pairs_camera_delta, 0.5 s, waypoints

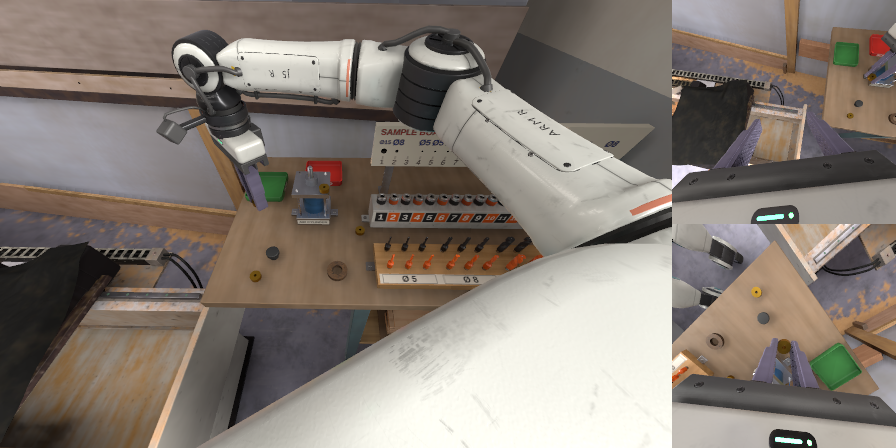R -176 -54 503, 0 64 77, -66 -58 48, 23. L -447 10 206, -14 19 97, 96 -23 18, 85. Base. Head -26 50. Camera 489, 0 -64 -77

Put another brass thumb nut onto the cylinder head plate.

R: position x=+56 y=-90 z=+27 rotation rx=-0.1 ry=-38.0 rz=-45.7 grip=-23 | L: position x=+0 y=+0 z=+0 | base forward=+0 left=+0 turn_left=+0.0
